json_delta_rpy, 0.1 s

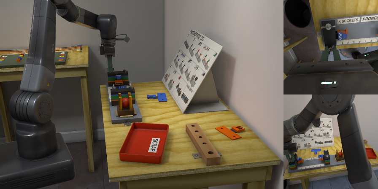R 464 310 921, 0 0 -100, -26 -97 0, 14. Base. Camera -15 -1214 1395, 36 86 -36, 92 -40 -2

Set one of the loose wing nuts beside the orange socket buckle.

{"arm": {"position": {"x": 0.0, "y": 0.0, "z": 1.0}, "grip": 0.00}}
